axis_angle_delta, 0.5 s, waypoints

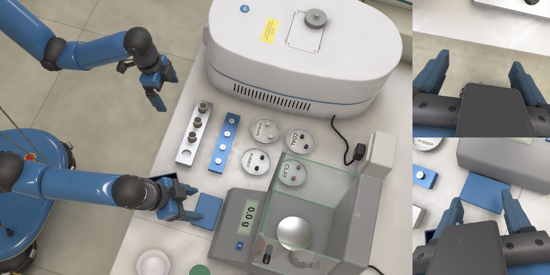R 831 -95 73, 60 35 -72, 50 -87 0, 60. L 649 215 43, 34 0 -94, 0 -100 0, 94. Camera 951 -592 1406, -10 46 -88, 95 30 5

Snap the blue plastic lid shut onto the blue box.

right position: 2.4 1.4 -3.1
left position: 0.0 0.0 0.0
